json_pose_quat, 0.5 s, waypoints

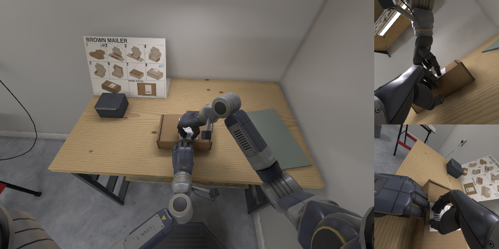R 476 -7 927, 1 0 -100, 37 93 1, 19, tips 15 29 124, 23 63 125, 6 64 125, -10 41 66, -21 39 59. L 424 -4 893, 71 -2 -71, -71 2 -71, 22, tips 15 -28 124, 21 -65 125, 4 -65 125, -13 -66 121, -28 -68 109. Base. Head 0 52. Camera 107 0 1473, 62 0 -79, 0 -100 0
{"right": {"position": [0.476, -0.007, 0.927], "rotation": [0.003, 0.189, 0.982, 0.002], "gripper": 0.019, "thumb": [0.015, 0.029, 0.124], "index": [0.023, 0.063, 0.125], "middle": [0.006, 0.064, 0.125], "ring": [-0.010, 0.041, 0.066], "little": [-0.021, 0.039, 0.059]}, "left": {"position": [0.424, -0.004, 0.893], "rotation": [0.265, -0.645, 0.662, -0.275], "gripper": 0.022, "thumb": [0.015, -0.028, 0.124], "index": [0.021, -0.065, 0.125], "middle": [0.004, -0.065, 0.125], "ring": [-0.013, -0.066, 0.121], "little": [-0.028, -0.068, 0.109]}, "base": [0.000, 0.000, 0.000], "head": [0.000, 0.906]}

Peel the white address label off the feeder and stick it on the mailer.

{"right": {"position": [0.469, -0.006, 0.931], "rotation": [-0.003, 0.188, 0.982, -0.002], "gripper": 0.033, "thumb": [0.015, 0.021, 0.124], "index": [0.024, 0.072, 0.125], "middle": [0.006, 0.076, 0.126]}, "left": {"position": [0.419, -0.005, 0.904], "gripper": 0.035, "thumb": [0.015, -0.019, 0.124], "index": [0.021, -0.074, 0.125], "middle": [0.004, -0.074, 0.125], "ring": [-0.013, -0.074, 0.121], "little": [-0.028, -0.076, 0.109]}}
